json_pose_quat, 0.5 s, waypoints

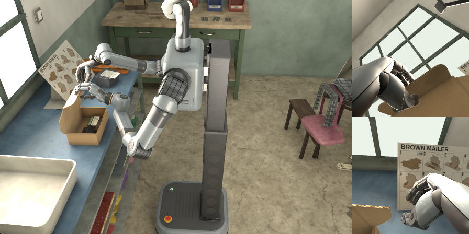R 642 -227 1030, 20 45 -87, 90 -43 -2, 28, tips 17 24 124, 26 69 125, 6 69 124, -15 70 121. L 576 -20 1082, 95 -2 -32, -32 0 -95, 22, tips 17 -27 123, 25 -64 125, 6 -66 124, -14 -66 121. Base. Camera -42 1313 1981, 8 -79 -61, -100 -8 -2
{"right": {"position": [0.642, -0.227, 1.030], "rotation": [0.142, -0.819, -0.514, -0.211], "gripper": 0.028, "thumb": [0.017, 0.024, 0.124], "index": [0.026, 0.069, 0.125], "middle": [0.006, 0.069, 0.124], "ring": [-0.015, 0.070, 0.121]}, "left": {"position": [0.576, -0.020, 1.082], "rotation": [0.406, -0.573, 0.577, -0.417], "gripper": 0.022, "thumb": [0.017, -0.027, 0.123], "index": [0.025, -0.064, 0.125], "middle": [0.006, -0.066, 0.124], "ring": [-0.014, -0.066, 0.121]}, "base": [0.000, 0.000, 0.000]}

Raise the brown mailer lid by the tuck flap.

{"right": {"position": [0.643, -0.227, 1.029], "gripper": 0.029, "thumb": [0.017, 0.024, 0.123], "index": [0.025, 0.069, 0.125], "middle": [0.006, 0.069, 0.125]}, "left": {"position": [0.573, -0.018, 1.085], "rotation": [0.403, -0.575, 0.579, -0.415], "gripper": 0.025, "thumb": [0.017, -0.025, 0.123], "index": [0.025, -0.068, 0.125], "middle": [0.006, -0.068, 0.124], "ring": [-0.014, -0.069, 0.121]}}
